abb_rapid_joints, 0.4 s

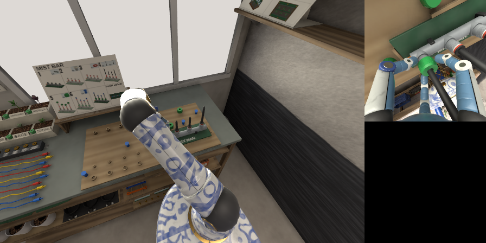R joints -34 54 -33 78 13 77 143, 516 68 852, -34 -28 -90, -70 -57 44, 45, tips 0 -27 146, 29 14 147, -29 14 147. Torso joints 492. Base. Camera 14 125 1514, 62 -22 -75, -34 -94 0
MoveAbsJ [-34.1,54.0,-33.3,78.1,13.3,77.2,142.7], vmax, fine, tool0;
g_MoveTo 44.6;
Set_thumb [0.0,-26.5,145.9];
Set_index [28.7,14.5,147.0];
Set_middle [-28.8,14.3,146.9];
Set_torso [492.2];
Set_base [0.0,0.0,0.0];

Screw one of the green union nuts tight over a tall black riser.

MoveAbsJ [-45.1,41.1,-30.1,101.9,-8.3,48.1,110.6], vmax, fine, tool0;
g_MoveTo 50.1;
Set_thumb [0.0,-33.3,146.5];
Set_index [29.1,16.5,147.0];
Set_middle [-28.8,16.3,146.9];
